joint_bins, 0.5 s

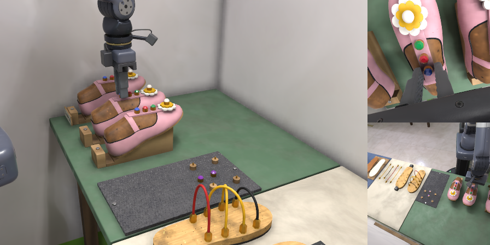R joints 0 38 96 0 45 16, 485 -1 132, 1 0 -100, -28 -96 0, 20. Torso joints 549. Camera -64 -781 508, 64 63 -44, 71 -70 2

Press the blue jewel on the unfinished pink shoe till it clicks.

132 112 123 128 149 124 47 128
